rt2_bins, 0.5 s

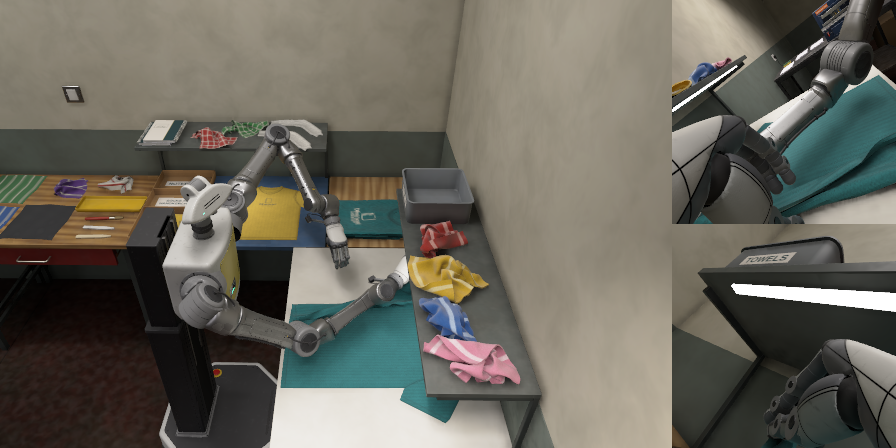R 795 216 160, 60 61 -51, 36 36 86, 0, tips 18 46 135, 27 54 136, 7 55 136, -11 52 132. L 479 220 152, 9 -24 -97, -33 91 -26, 30, tips 15 -27 134, 25 -74 135, 7 -74 135, -11 -74 132. Base. Camera 502 -1286 1485, -1 80 -61, 100 2 0

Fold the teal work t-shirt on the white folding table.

0 128 127 129 129 126 128 254 128 128 128 128 128 128 128 128 128 128 128 128 128 128 128 128 128 128 182 128 128 128 128 128 128 128 128 128 128 128 128 128 128 128
